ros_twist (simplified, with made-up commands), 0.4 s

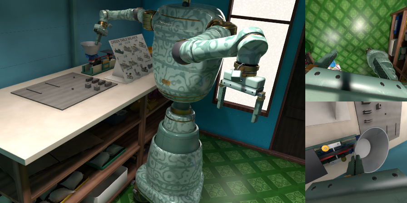R 102 -756 206, 44 16 -88, 83 30 47, 2. L 410 554 269, 0 0 -100, 0 -100 0, 110. Base. Camera 1126 918 603, -64 -66 -39, -74 67 7

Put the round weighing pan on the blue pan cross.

right_twist: {linear: {x: -0.006, y: 0.001, z: -0.017}, angular: {x: 0.04, y: -0.04, z: 0.00}}
right_gripper: {position: 0.000}
left_twist: {linear: {x: 0.000, y: 0.000, z: 0.000}, angular: {x: 0.00, y: 0.00, z: 0.00}}
left_gripper: {position: 0.110}
cmd_vel: {linear: {x: 0.000, y: 0.000}, angular: {z: 0.000}}
